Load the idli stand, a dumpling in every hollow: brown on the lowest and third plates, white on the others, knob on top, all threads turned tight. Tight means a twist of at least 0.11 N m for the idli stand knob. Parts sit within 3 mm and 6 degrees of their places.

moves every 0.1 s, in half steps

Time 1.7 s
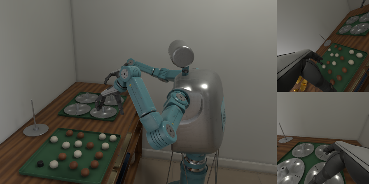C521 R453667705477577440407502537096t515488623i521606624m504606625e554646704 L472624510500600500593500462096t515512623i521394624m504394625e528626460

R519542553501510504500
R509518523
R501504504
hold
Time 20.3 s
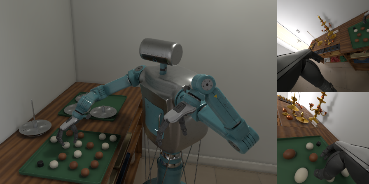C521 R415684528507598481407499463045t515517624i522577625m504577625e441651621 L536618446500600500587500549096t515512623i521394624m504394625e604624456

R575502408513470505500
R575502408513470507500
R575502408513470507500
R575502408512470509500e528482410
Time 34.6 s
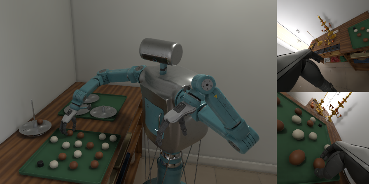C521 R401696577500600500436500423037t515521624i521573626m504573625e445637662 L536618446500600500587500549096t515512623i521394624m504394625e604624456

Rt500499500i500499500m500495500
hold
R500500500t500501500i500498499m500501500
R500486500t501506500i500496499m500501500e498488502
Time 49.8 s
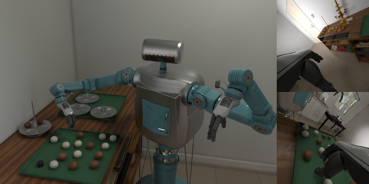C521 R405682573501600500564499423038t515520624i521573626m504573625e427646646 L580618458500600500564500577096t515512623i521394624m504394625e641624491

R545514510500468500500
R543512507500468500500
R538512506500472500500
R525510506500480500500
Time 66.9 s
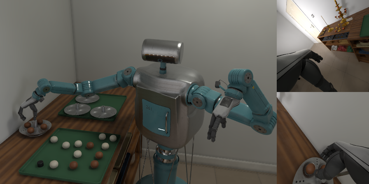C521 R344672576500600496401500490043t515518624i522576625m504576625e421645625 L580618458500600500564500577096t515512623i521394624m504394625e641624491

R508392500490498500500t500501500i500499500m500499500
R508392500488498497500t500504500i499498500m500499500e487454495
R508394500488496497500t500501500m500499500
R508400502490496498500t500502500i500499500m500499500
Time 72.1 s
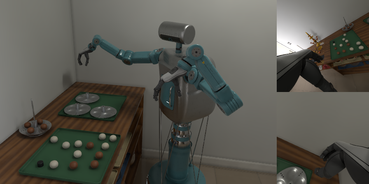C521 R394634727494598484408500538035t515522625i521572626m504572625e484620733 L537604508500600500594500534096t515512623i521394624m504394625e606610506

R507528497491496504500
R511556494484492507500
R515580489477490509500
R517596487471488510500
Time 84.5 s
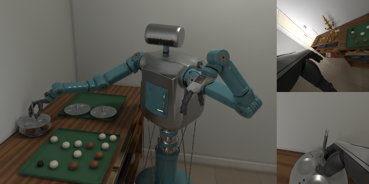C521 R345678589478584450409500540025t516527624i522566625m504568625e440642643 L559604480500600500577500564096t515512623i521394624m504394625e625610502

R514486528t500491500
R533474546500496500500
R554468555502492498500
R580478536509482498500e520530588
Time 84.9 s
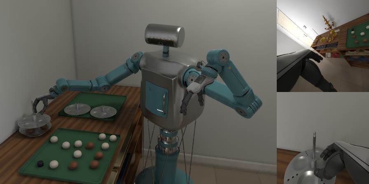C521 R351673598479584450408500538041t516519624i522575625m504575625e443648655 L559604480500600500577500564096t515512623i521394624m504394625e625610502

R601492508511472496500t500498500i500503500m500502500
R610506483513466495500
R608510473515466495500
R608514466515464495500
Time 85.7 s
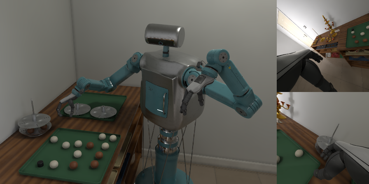C521 R396676590502594465400499493045t515517624i522577625m504577625e451656671 L559604480500600500577500564096t515512623i521394624m504394625e625610502

R608514464514464501500e505506503
R608514466514466501500
R608514464514466503500
R608514464514466503500
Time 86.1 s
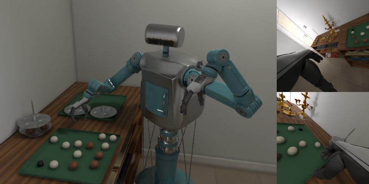C521 R419680583507597477405499468045t515517624i522577625m504577625e453658671 L559604480500600500577500564096t515512623i521394624m504394625e625610502

R608514466515466505500
R610514467515466505500
R610512467513466507500
R610512465513466507500
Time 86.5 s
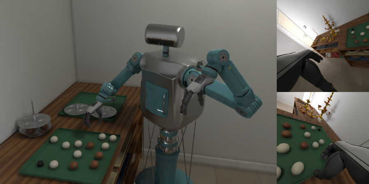C521 R442683577507599489416500446045t515517624i522577625m504577625e455662664 L559604480500600500577500564096t515512623i521394624m504394625e625610502

R610514467513466507500e512514454
R605514468510466508500
R597512470508468508500
R577510478507476506500
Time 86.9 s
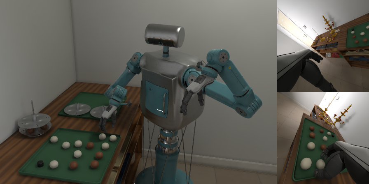C521 R462685571503600497429500429045t515517624i522577625m504577625e459665654 L559604480500600500577500564096t515512623i521394624m504394625e625610502

R548506486505486503500
R522502493502494502500
R507500497
hold
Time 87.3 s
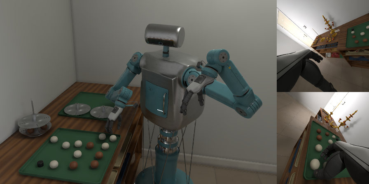C521 R471686568500600500436500423045t515517624i522577625m504577625e461666650 L559604480500600500577500564096t515512623i521394624m504394625e625610502

hold
hold
hold
R497510495
R492522490
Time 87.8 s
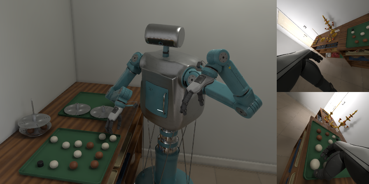C521 R471686568500600500436500423045t515517624i522577625m504577625e461666650 L559604480500600500577500564096t515512623i521394624m504394625e625610502

R490540488
R490552490t500503500i499498500m500498500
R493546494500500498500t500505500i499496500m500496500
R497532497
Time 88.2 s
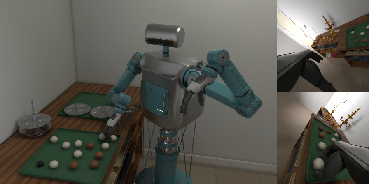C521 R469696566500600500436500423041t516519624i521576625m504575625e463667652 L559604480500600500577500564096t515512623i521394624m504394625e625610502

R500516500500500500500t500504500i500496500m500496500
Rt500504500i500497500m500496500
Rt500499500i500502500m500496500
Rt499500500i500501500m500501500
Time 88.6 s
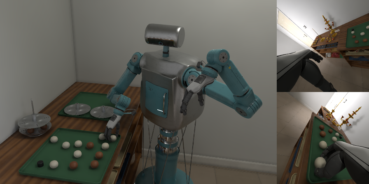C521 R469698566500600500436500423037t516521624i521574625m504571625e463668653 L559604480500600500577500564096t515512623i521394624m504394625e625610502

Rt500504499i500498500m500501500
R500498500
R500486500m500499500
R496466499
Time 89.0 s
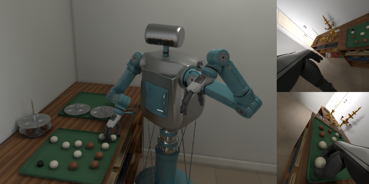C521 R469696566500600500436500423035t515522624i521574625m504573625e463668653 L559604480500600500577500564096t515512623i521394624m504394625e625610502

R483442504500502500500t500502500e474482486
R461426512500506500500
R431436524500510500500
R407454533500512500500t500503500i500498500m500499500
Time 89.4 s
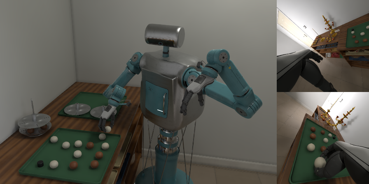C521 R461684569500600500433500426035t515522624i521573625m504572625e457663652 L559604480500600500577500564096t515512623i521394624m504394625e625610502

R395472539500514500500
R391484538500516500500t500504500i500497500m500498500
R391490538502516500500t500504499
R391490540502516500500t500505499i500496499m500497499
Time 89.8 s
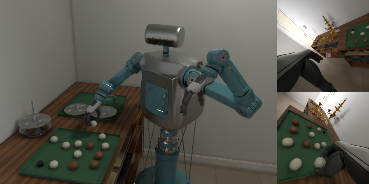C521 R436679578501600501425501434034t515523624i521573625m504572625e450657661 L559604480500600500577500564096t515512623i521394624m504394625e625610502

R391490540500516502500e477466540
R391490538500516502500
R391488538500514502500t500505499m500498500
R393490538500514500500
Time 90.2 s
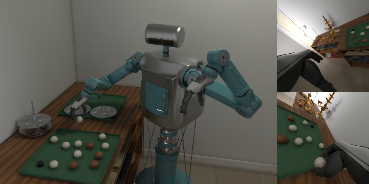C521 R413677586500600501418501443033t515523624i521572625m504571625e446651668 L559604480500600500577500564096t515512623i521394624m504394625e625610502

R393490540500516500500
R391490540500516500500
R391490538500516502500
R391490538500516502500
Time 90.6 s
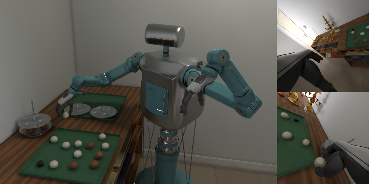C521 R390675594501600500412501453032t515524624i521572625m504571625e443646669 L559604480500600500577500564096t515512623i521394624m504394625e625610502

R393490538500516502500
R393490538500516502500
R392490534500516502500
R389492529500516502500
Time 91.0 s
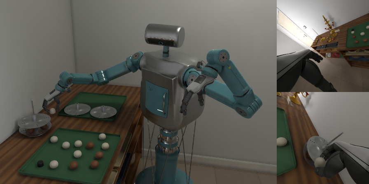C521 R367673602501600500407501463032t515524624i521572625m504571625e439640665 L559604480500600500577500564096t515512623i521394624m504394625e625610502

R393494520502516502500
R400498509502514500500
R425500496502512502500
R454502488502508502500
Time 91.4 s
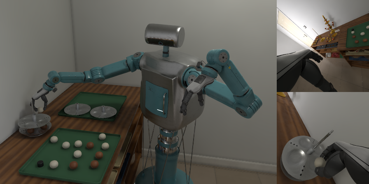C521 R349673604501600500404501473032t515524624i521572625m504570625e434630649 L559604480500600500577500564096t515512623i521394624m504394625e625610502

R478502487
R492500492
hold
hold
hold
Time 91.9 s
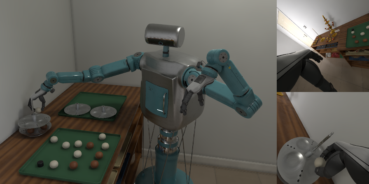C521 R347673602500600501404500473032t515524624i521572625m504570625e434626644 L559604480500600500577500564096t515512623i521394624m504394625e625610502

R502508500
R502518500
R502532502
R502540500
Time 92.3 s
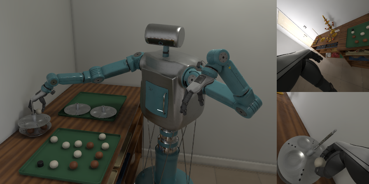C521 R347677602500600501404500473032t515524624i521572625m504570625e434628644 L559604480500600500577500564096t515512623i521394624m504394625e625610502

R502536500
R502526498t500503500i500498500
R500514500t500501500i500499500m500499500
Rt500499500i500501500m500501500
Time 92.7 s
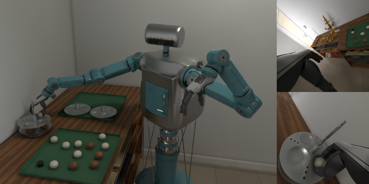C521 R348682602500600501404501473032t515524624i521572625m504570625e435629642 L559604480500600500577500564096t515512623i521394624m504394625e625610502

Rt500499500i500502500m500502500
R500498500t500498500i500502500m500503500
R500484500t500497500i500503500m500503500
R504466501t500496500i500504500m500504500
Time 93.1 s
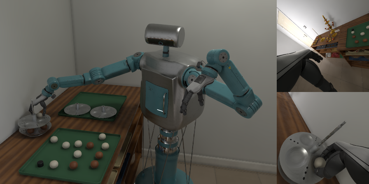C521 R348681602500600501404500473037t515521624i521574625m504573625e435629643 L559604480500600500577500564096t515512623i521394624m504394625e625610502

R520444504498498500500t500496500i500503500m500504500
R543434509498496500500i500501500
R572448510500494500500t500498500e507534590
R600476503500490500500t500498500e515538591
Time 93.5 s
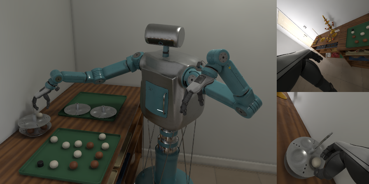C521 R356669604499600500404499471044t515518624i521577625m504577625e435634656 L559604480500600500577500564096t515512623i521394624m504394625e625610502

R614502486500488498500
R613510469500488498500
R608516454500488498500i500501500
R604518447500488498500
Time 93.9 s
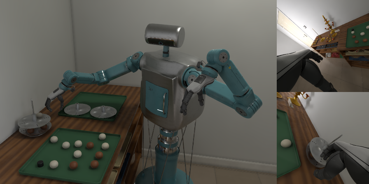C521 R379671598499600500407499463045t515517624i521577625m504577625e440642667 L559604480500600500577500564096t515512623i521394624m504394625e625610502

R603520443500488498500
R601518440498488498500
R600518438498490498500
R598520437500490498500e513526470
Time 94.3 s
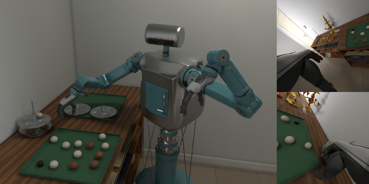C521 R400674586500600500410500456046t515517624i521577625m504577625e443648664 L559604480500600500577500564096t515512623i521394624m504394625e625610502

R599520440500488500500
R599518440500488500500
R599518440500490498500
R597520439500490498500
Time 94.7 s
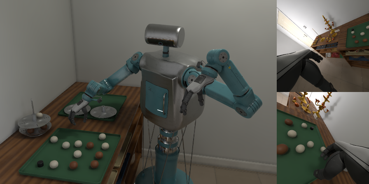C521 R418678575500600500414500449046t515517624i521577625m504577625e447654655 L559604480500600500577500564096t515512623i521394624m504394625e625610502

R597520439500488500500
R599518440500488500500
R599518440500488500500e531518443
R597518439500490500500e531514443
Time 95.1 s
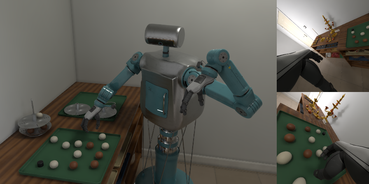C521 R439682562500600500418500443046t515517624i521577625m504577625e453659643 L559604480500600500577500564096t515512623i521394624m504394625e625610502

R593518440500490500500
R590518446500490500500
R571514458498492500500
R547508471498494498500
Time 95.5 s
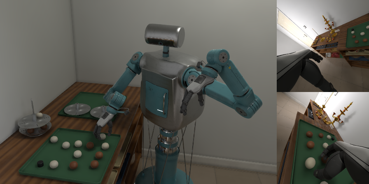C521 R459686549499600500423499436046t515517624i521577625m504577625e461662632 L559604480500600500577500564096t515512623i521394624m504394625e625610502

R521504486
hold
R500500500
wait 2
R497508497
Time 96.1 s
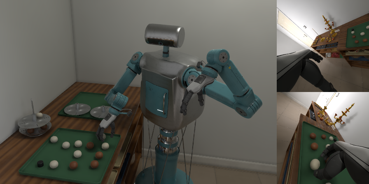C521 R462686547500600500424500435046t515517624i521577625m504577625e462662631 L559604480500600500577500564096t515512623i521394624m504394625e625610502

R492520492
R490538492
R490550492t500503500i500498500m500497500
R493546494t500505500i500496500m500495500
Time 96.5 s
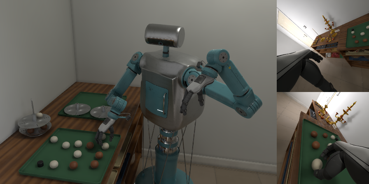C521 R460693546500600500424500435045t515517624i521577625m504577625e463663632 L559604480500600500577500564096t515512623i521394624m504394625e625610502

R498532498m500495500
R500516500500500502500t500504500i500496500m500495500
Rt500504500i500496500m500495500
Rt500499500i500496500m500500499
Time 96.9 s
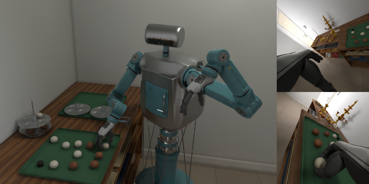C521 R460698545500600500424499435036t515521624i521572625m504571626e464664632 L559604480500600500577500564096t515512623i521394624m504394625e625610502

Rt500500499i500501500m500499500
Rt500504499i500499500m500498499
R500498500t500506499
R500484500t500504500
R498466502e487488493
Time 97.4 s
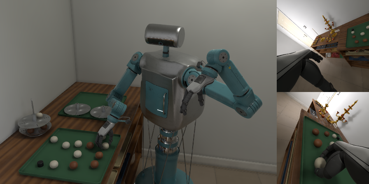C521 R460697546500600500424500435035t515522624i521572625m504571625e464664632 L559604480500600500577500564096t515512623i521394624m504394625e625610502

R487442512e476480497
R470426526500502500500i500498500e468478507
R447432544t500504500m500497500e461480528
R429450560500504498500e456482550
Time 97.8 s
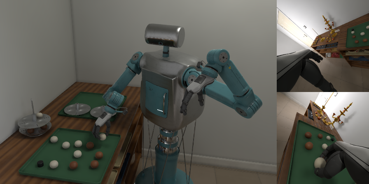C521 R454683551500600499423499436034t515522624i521572625m504571625e458660634 L559604480500600500577500564096t515512623i521394624m504394625e625610502

R417468570500506500500t500505499i500498499
R414478573i500497499m500497499
R416484574502504500500t500506499m500496499
R414486575502506498500i500497500
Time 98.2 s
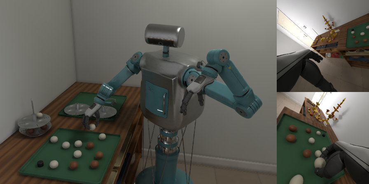C521 R437678566500600500421500438033t515522624i521571625m504570625e450657649 L559604480500600500577500564096t515512623i521394624m504394625e625610502

R414486573500506500500
R414486573500504500500e475470576
R414486573500504500500
R414484573500506500500
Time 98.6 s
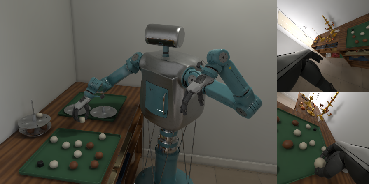C521 R419675581500600500419500441032t515523624i521570625m504569625e445651665 L559604480500600500577500564096t515512623i521394624m504394625e625610502

R414484573502506500500
R414484575502504500500
R416486576500504500500
R417486578500506502500
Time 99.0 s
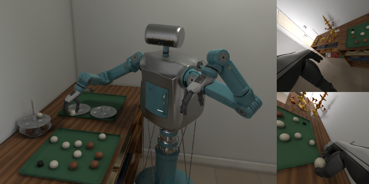C521 R401672597500600500417500444032t515523624i521570625m504569625e444644677 L559604480500600500577500564096t515512623i521394624m504394625e625610502

R421486581500506502500
R424486584500506500500
R426486584500506500500
R430486587
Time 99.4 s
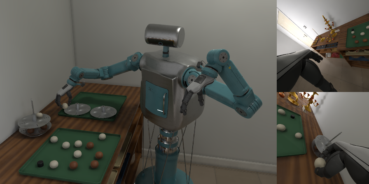C521 R387669612500600500415500447031t515523624i521570625m504569625e444637687 L559604480500600500577500564096t515512623i521394624m504394625e625610502

R435486592500504500500
R436486595500506500500
R440488595502506500500
R446488599502506502500
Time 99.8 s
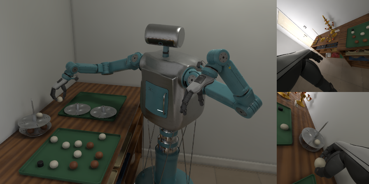C521 R371666634500600500413500450031t515523624i521570625m504569625e445631694 L559604480500600500577500564096t515512623i521394624m504394625e625610502

R450486600500506502500
R453488602500506500500
R457488605500506500500
R460488606502506500500
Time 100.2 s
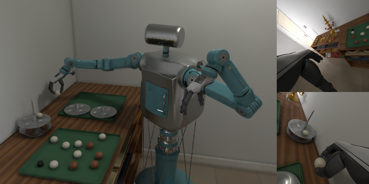C521 R361663656500600499411500454031t515523624i521570625m504569625e446626699 L559604480500600500577500564096t515512623i521394624m504394625e625610502

R467490603502506500500
R471490596500506500500
R480494573500504500500
R488496546
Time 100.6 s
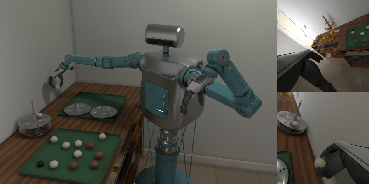C521 R355662675500600499410500457031t515523624i521570625m504569625e446622700 L559604480500600500577500564096t515512623i521394624m504394625e625610502

R495498521502502500500
hold
hold
R500500500
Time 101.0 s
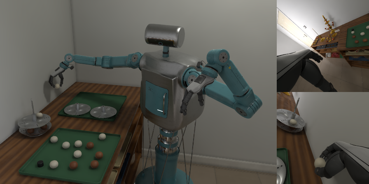C521 R355661678500600500409500458031t515523624i521570625m504569625e446622700 L559604480500600500577500564096t515512623i521394624m504394625e625610502

hold
B503502502
B512509510
B524518521
B535526531
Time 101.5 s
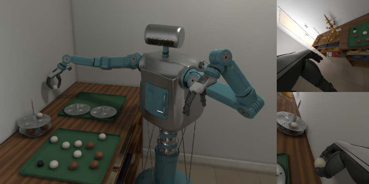C521 R352661667500600500411499455031t515523624i521570625m504569625e442622691 L562603475500600500575500566096t515512623i521394624m504394625e627610498

B542531536
B544533538
B541532536
B535526530
